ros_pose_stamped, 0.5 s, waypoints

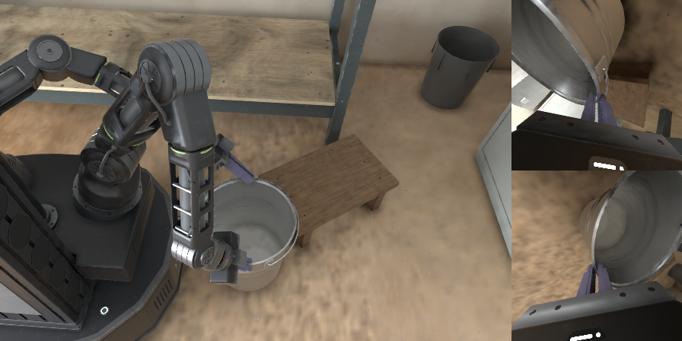R -54 -491 280, 29 -36 -89, 95 2 30, 8. L 219 -477 276, -23 -74 -63, 94 0 -34, 8. Camera -469 -527 1219, 60 3 -80, 6 -100 2
right_pose: {position: {x: -0.0538, y: -0.4908, z: 0.2801}, orientation: {x: 0.699, y: 0.674, z: -0.022, w: 0.237}}
right_gripper: {position: 0.0084}
left_pose: {position: {x: 0.2187, y: -0.4775, z: 0.2760}, orientation: {x: 0.589, y: 0.685, z: -0.393, w: 0.172}}
left_gripper: {position: 0.0082}

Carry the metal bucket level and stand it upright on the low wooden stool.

right_pose: {position: {x: -0.0399, y: -0.4912, z: 0.3170}, orientation: {x: 0.686, y: 0.682, z: -0.011, w: 0.253}}
right_gripper: {position: 0.0010}
left_pose: {position: {x: 0.2043, y: -0.4807, z: 0.3196}, orientation: {x: 0.587, y: 0.682, z: -0.406, w: 0.163}}
left_gripper: {position: 0.0000}
